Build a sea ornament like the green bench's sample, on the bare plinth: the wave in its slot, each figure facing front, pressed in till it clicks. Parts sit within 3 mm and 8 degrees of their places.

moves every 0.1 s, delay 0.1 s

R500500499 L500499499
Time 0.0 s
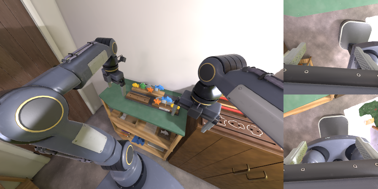C544 R546587300500600500579500439110e566533224 L464591351500600500579500439110e448535274

B501503503
B503511511
B505521521
R498499501 L498501501 B508532531
B510542541
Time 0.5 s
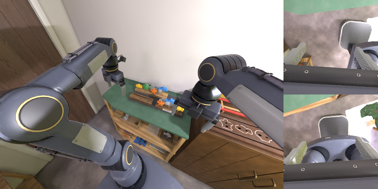C544 R545587300500600500579500439110e565533225 L463590351500600500579500439110e447535275

B511550549
B512558556
B513561559
B513563563
B513565565
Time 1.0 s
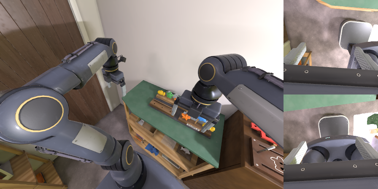C544 R546587300500600500579500439110e567533220 L464591351500600500579500439110e451535273

B513564562
B513563561
B512555555
B511549549
B509540539
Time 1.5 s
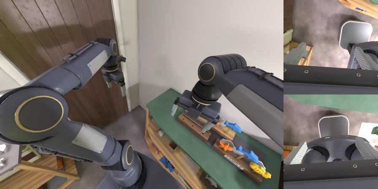C544 R546587299500600499579499439110e566533223 L464591351500600499579500439110e449535273

B507531530
B506522522
B503510510
hold
hold
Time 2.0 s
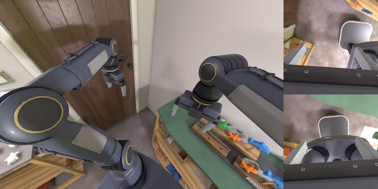C544 R546587299500600499579500439110e566533223 L464591350500600500579500439110e449535273

hold
hold
hold
hold
hold
R513505502500496500460
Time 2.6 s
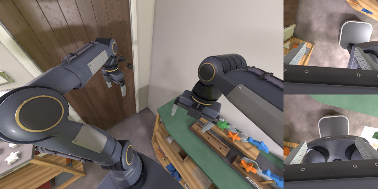C544 R546587300500600500579500439110e566533224 L464591351500600500579500439110e448535274

R526510505500492500460
R538515508500488500460
R545518510501485500500
R548520510500485500460
R549520510500485500460
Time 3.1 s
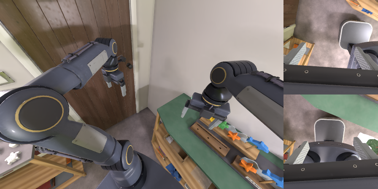C544 R563594304500600500590500456086e570534227 L464591351500600500579500439110e448535274

R547519510501485500460
R547519510501484499462
R547519510500484499500
R547519510500485500500
R547520510501485500500
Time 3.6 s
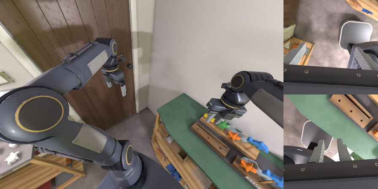C544 R586604310500600500598500481026e576536233 L464591351500600500579500439110e448535274

R548521510501484499500
R547521510500484499500
R546521510500485500500
R546521510501485500500
R547522510501484499500
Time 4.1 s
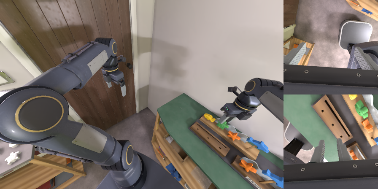C544 R615617317499600499599501513026e588545246 L464591351500600500579500439110e448535274

R545522510501485499500
R544523510500485500500
R545525510500484500500
R543526510501484499500
R542529509501485499500
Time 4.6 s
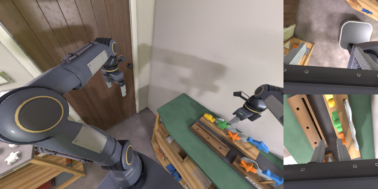C544 R639630323499600499591501541026e601560258 L464591351500600500579500439110e448535274

R537531508501486499500
R527532506500489499500
R513526503500494500500
R504514501
R500504499
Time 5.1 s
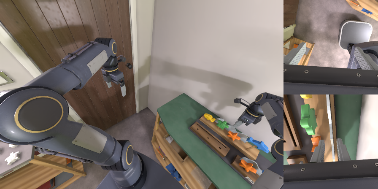C544 R654646326499600499582501558026e608574264 L463591351500600500579500439110e448535274

R499500499501500499500
hold
hold
R500498499500500500500
hold
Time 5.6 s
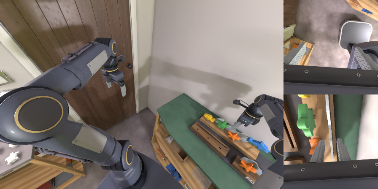C544 R654646326500600500581500558026e608573264 L463591351500600500579500439110e448535274

R499504499
R499512499
R499518499
R499520499
R499517499
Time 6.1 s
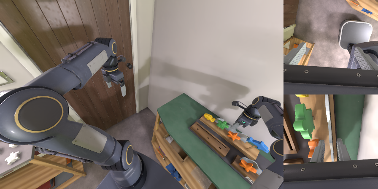C544 R653652326500600500581500558026e609575264 L463591351500600500579500439110e448535274

R500512500
R500507499
R500503499
hold
R499499499500500500474
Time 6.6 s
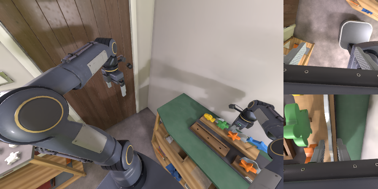C544 R654657326500600500581500558026e610577265 L463591351500600500579500439110e448535274

hold
hold
hold
hold
hold
hold
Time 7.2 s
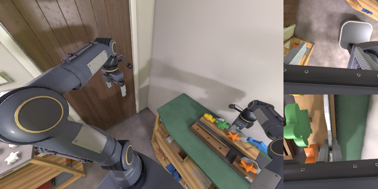C544 R653657326500600500581500558005e609577265 L463591351500600500579500439110e448535274

hold
hold
hold
R499499499
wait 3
R500487499
R500474499
R499461499
R499452499
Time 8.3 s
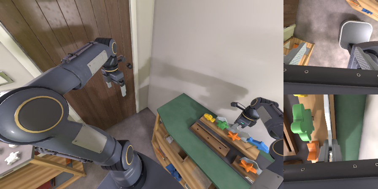C544 R653647326500600500581500558005e608573263 L463591351500600500579500439110e448535274

R498449498
R496449498
R488452496
R478459494
R465474491
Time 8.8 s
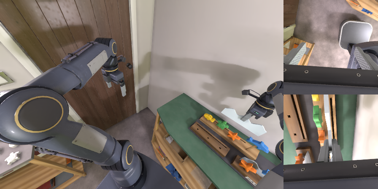C544 R650623325500600500581500558005e604568262 L463591351500600500579500439110e448535274

R456492488
R453508488
R455520489
R461531490
R469537492
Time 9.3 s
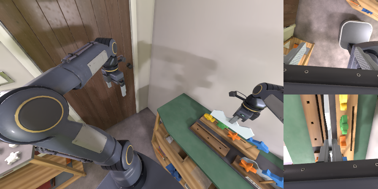C544 R625628320500600500581500558005e594550250 L464591351500600500579500439110e448535274

R478543494
R485546495e500505509
R493541497e502507511
R497530498e503508510
R500516498
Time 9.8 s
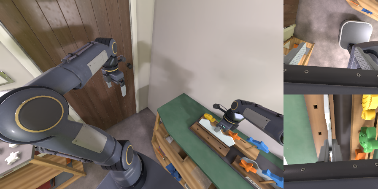C544 R618649318500600500582500558005e594553253 L464591351500600500579500439110e448535274

R500505499
hold
R499499499
hold
R499501499
R500504500
R500508500
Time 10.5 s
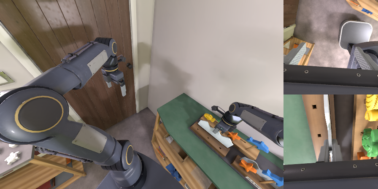C544 R618651318500600500581500558005e595553254 L464590351500600500579500439110e448535274

R500510499
R500510498
R500509499
R500505499
hold
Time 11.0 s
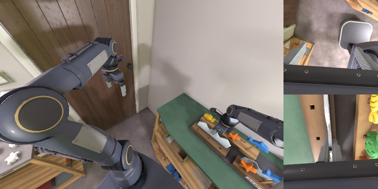C544 R618656318500600500581500558005e596555256 L464590351500600500579500439110e448535274

hold
R499499499
R499500499500500500519
hold
hold
R500499499
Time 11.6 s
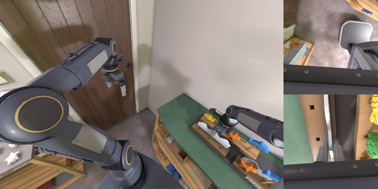C544 R618657318500600500581500558024e596555256 L464590351500600500579500439110e448535274

hold
hold
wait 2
R500485499
R502471499
R513464497
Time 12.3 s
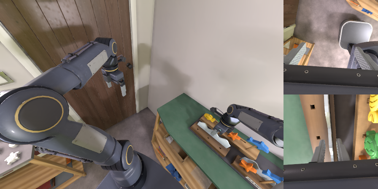C544 R619650318500600500581500558024e595553254 L464590351500600500579500439110e448535274

R526466494500500500514
R540475492
R547486491
R549496491
R546501492
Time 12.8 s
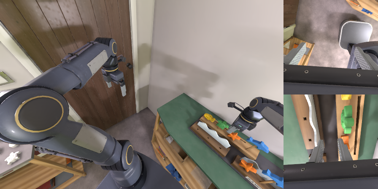C544 R640640315500600500582500558038e601556251 L464590351500600500579500439110e448535274

R530507494
R515511496
R504508498
hold
hold
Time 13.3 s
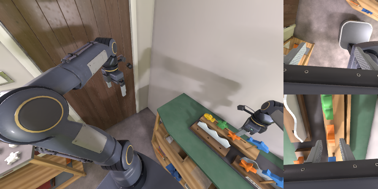C544 R648643313500600500581500558038e605560252 L463590351500600500579500439110e448535274

hold
R499511500
R499522500
R500527499
R500526499
R499520499
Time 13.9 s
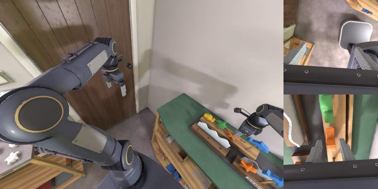C544 R648653313500600500582500558038e607564254 L464590351500600500579500439110e448535274

R499514499
R500507499
hold
hold
R499499499501500500462
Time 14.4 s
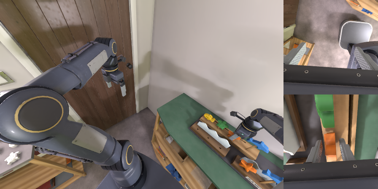C544 R648658313500600500582500558038e608565255 L463590351500600500579500439110e448535274

hold
R500499499500500500500
hold
hold
hold
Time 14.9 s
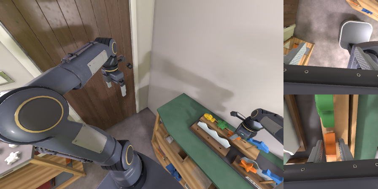C544 R648658313500600500581500558022e608565255 L463590351500600500579500439110e448535274

hold
hold
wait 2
R499487499
R499473499
R499459500
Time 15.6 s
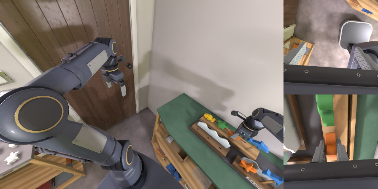C544 R648653313500600500582500558022e607563254 L463590351500600500579500439110e448535274

R496453501
R483458504
R469468508
R457480512
R452489514
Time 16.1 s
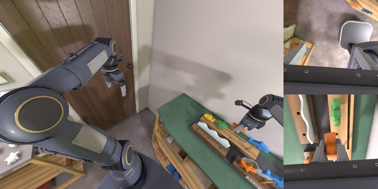C544 R636634317500600500582500558022e599554251 L464590351500600500579500439110e448535274

R449496515
R449501515
R449507515
R452514514
R457525512
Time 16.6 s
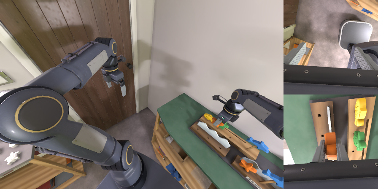C544 R609636325500600500581500558022e590550254 L464590351500600500579500439110e448535274

R467534509
R481535505
R493530501
R499518499
R500505498
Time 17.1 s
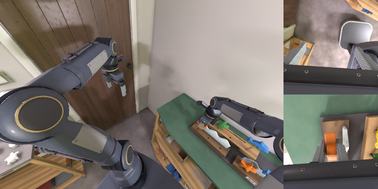C544 R600652328500600500582500558022e588554261 L464590351500600500579500439110e448535274

hold
hold
R500501499
R500504499
R500507499e498502505
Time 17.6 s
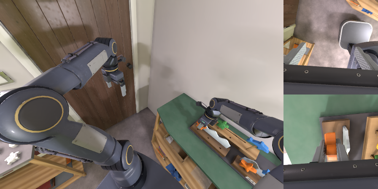C544 R600653328500600500581500558022e589554261 L464590351500600500579500439110e448535274

R500508499
R500508499
R500508499
R500505499
hold
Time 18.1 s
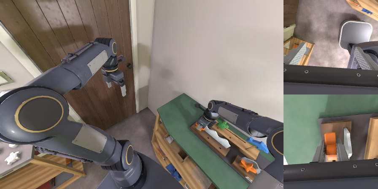C544 R600658328500600500581500558022e588556263 L464591351500600500579500439110e448535274

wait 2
R500504499
R500508499
R500510499
R500512499
R500508499
